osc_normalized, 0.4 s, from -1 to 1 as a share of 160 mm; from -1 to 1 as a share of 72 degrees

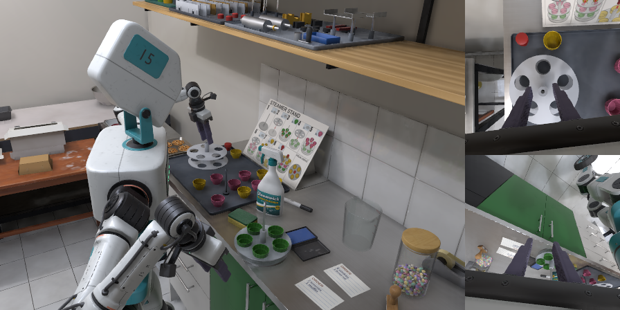R 263 -369 212, 34 37 -87, -73 68 1, 44. L 308 626 117, 23 14 -96, 50 -87 0, 44. Base. Camera 197 -1117 878, 12 89 -43, 99 -12 2

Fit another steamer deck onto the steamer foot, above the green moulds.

[0.000, 0.000, 0.000, 0.000, 0.000, 0.000, 0.32, 0.005, -0.002, -0.133, 0.000, 0.001, -0.001, 0.81, 0.000, 0.000, 0.000]
